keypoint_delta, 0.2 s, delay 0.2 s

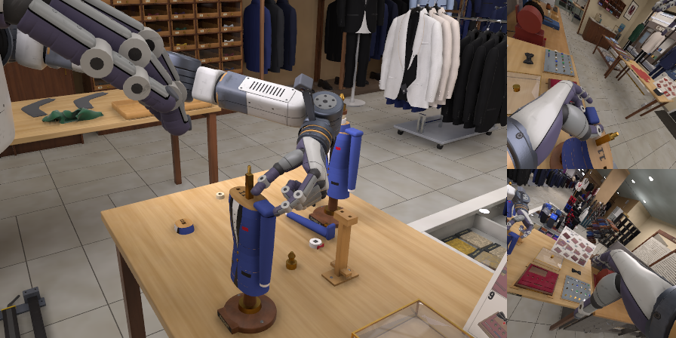R -105 92 237, 31 94 12, 88 -34 33, 96, tips 15 -12 123, 21 106 124, 4 106 125, -13 107 122, -28 104 102. L 26 332 636, -79 46 -41, -50 -8 86, 33, tips 15 -14 125, 14 -80 125, 6 -44 73, -10 -40 62, -22 -39 57. Camera 1458, 0 40 92, 100 0 0

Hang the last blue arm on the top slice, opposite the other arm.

R500500500t500500500 L519477570535524454536522488t501489499i502511499m500500501r500499503l500499502
